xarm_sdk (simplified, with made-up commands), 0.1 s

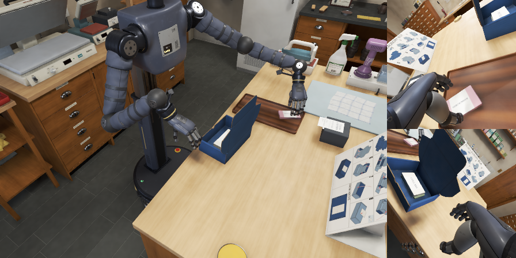R 435 -265 1053, 4 -8 -100, 90 43 0, 67, tips 15 6 125, 21 88 125, 4 89 125, -12 89 122, -28 91 109. L 642 355 939, 0 -3 -100, -57 82 -2, 68, tips 15 -5 124, 21 -89 125, 4 -88 126, -12 -89 122, -27 -87 110. Base. Camera 931 -814 1799, -47 57 -68, 78 63 -1
right.set_servo_cartesian([434.9, -264.9, 1053.1, 179.9, 4.8, 115.3])
right.set_gripper_position(597)
right.move_thumb(15.1, 5.8, 124.5)
right.move_index(21.0, 88.0, 125.2)
right.move_middle(4.0, 88.5, 125.3)
right.move_ring(-12.1, 89.1, 121.8)
right.move_little(-27.5, 90.7, 108.7)
left.set_servo_cartesian([641.6, 355.4, 938.5, -178.8, -0.8, -145.1])
left.set_gripper_position(601)
left.move_thumb(15.0, -5.5, 124.5)
left.move_index(20.9, -88.7, 125.5)
left.move_middle(4.2, -88.0, 125.7)
left.move_ring(-12.5, -89.0, 121.7)
left.move_little(-26.6, -87.1, 109.7)
base.move(0.0, 0.0, 0.0)

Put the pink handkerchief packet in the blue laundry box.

right.set_servo_cartesian([434.0, -265.1, 1053.4, 179.9, 4.8, 115.3])
right.move_thumb(15.0, 5.9, 124.5)
right.move_index(21.1, 87.6, 125.2)
right.move_middle(4.0, 88.0, 125.3)
right.move_ring(-12.2, 89.5, 121.8)
right.move_little(-27.4, 90.1, 109.3)
left.set_servo_cartesian([640.4, 356.6, 938.6, -179.1, -0.1, -145.1])
left.set_gripper_position(598)
left.move_thumb(14.5, -5.1, 124.5)
left.move_index(20.9, -88.0, 125.5)
left.move_middle(4.1, -88.3, 125.7)
left.move_ring(-12.4, -88.3, 121.7)
left.move_little(-27.5, -90.2, 108.9)
base.move(0.1, 0.0, 0.0)
